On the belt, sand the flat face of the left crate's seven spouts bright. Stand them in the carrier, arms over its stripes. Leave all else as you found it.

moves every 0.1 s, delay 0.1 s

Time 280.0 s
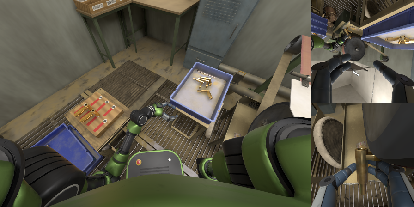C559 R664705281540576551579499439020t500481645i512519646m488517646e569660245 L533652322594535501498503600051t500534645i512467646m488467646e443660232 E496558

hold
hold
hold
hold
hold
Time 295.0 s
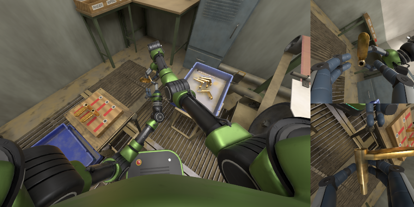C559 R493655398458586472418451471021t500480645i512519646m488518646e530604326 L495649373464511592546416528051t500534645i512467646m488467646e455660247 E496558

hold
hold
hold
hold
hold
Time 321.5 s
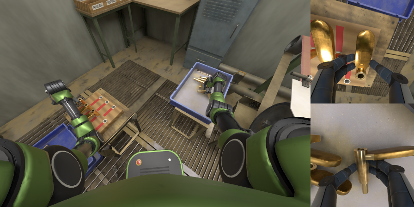C559 R623699402500600494498494400021t500481644i512519646m488519646e587627310 L357666349501600504414498550031t500525645i512477646m488478647e419648275 E496558

R500458495500497498500t500514495 Lt500503500i500497500m500496500
R498449487499495497500 L500499499t500507500i500493500m500492500
R497448473499491494500m500487495 L501495500t500508500i500492500m500491500
R496451460499488492500 L501490500m500493500
R495459449498486491500 L501481500i500496500
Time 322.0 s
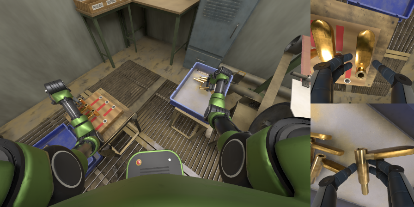C559 R623684398504600495504495400021t500481644i512520647m488519646e585632306 L357665349501600505414498550047t500533645i512469646m488469647e418648275 E496558

R496465442498485491500 L502472499
R496470438498486492500 L513465499502502498500
R497474436498486492500 L527461498504504495500
R497478434498487493500 L545467496507507492500
R498482433498488494500 L559476494509509490500
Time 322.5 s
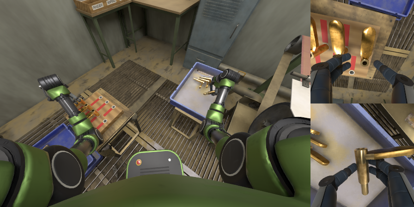C559 R622672376517598496521492403021t500481644i512520647m488519646e580645291 L362654349503600507415499552051t500535645i512466646m488467647e417646277 E496558

R498485433498489494500 L569487493509510489500
R499487433498489494500 L574493492509511488500
R498490433498489495500 L576496491509512488500
R499492432499489496500 L575499489508513488500
R499495431499489496500 L575500488508513488500
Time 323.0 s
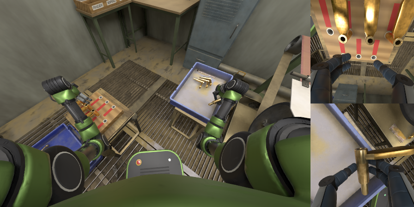C559 R621667351525597498535489407021t500481644i512520647m488519646e575654274 L388649347518597517423503563051t500535645i512466646m488467647e425651272 E496558

R500498431500490497500 L575501487507513488500
R500501431501490498500 L575502487507512487500
R500504432502490498500 L576503487507512487500
R500507432503489499500 L575503486507512487500
R500511433505489499500t500513496 L575503486506512487500
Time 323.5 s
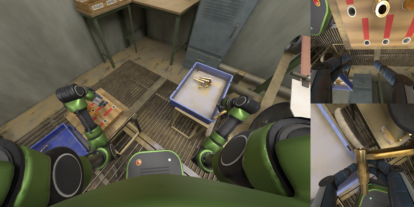C559 R621667325528596503547489412021t500481644i512520647m488519646e567659256 L417650343536591522435507576051t500535645i512466646m488467647e435657262 E496558

R502517434507489499500 L574503485506512486500
R504524437510489499500 L574504486506512486500
R509532444512489498500 L574504486506512485500
R513538451514489496500 L575503486505512485500
R519545459514490493500 L575502487505512485500
